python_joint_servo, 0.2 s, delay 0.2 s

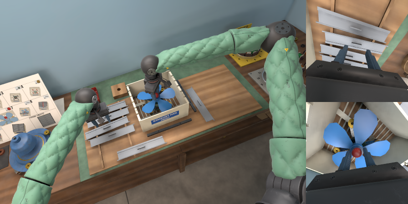R joints -56 125 58 109 -74 81 -151, 730 -333 120, 0 0 -100, -32 95 0, 37. L joints 99 19 -95 83 -82 89 -143, 853 -55 90, 1 0 -100, 44 90 0, 54. Torso joints 459. Base. Camera 289 65 879, 45 -38 -81, -75 -65 -11
right.servo_j([-0.970, 2.176, 1.009, 1.908, -1.286, 1.417, -2.640])
right.gripper.move(0.037)
left.servo_j([1.728, 0.326, -1.652, 1.448, -1.431, 1.550, -2.487])
left.gripper.move(0.054)
torso.move(0.459)
base.move(0.000, 0.000, 0.000)

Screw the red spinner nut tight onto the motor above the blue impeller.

right.servo_j([-0.907, 2.200, 0.925, 1.906, -1.250, 1.374, -2.403])
right.gripper.move(0.000)
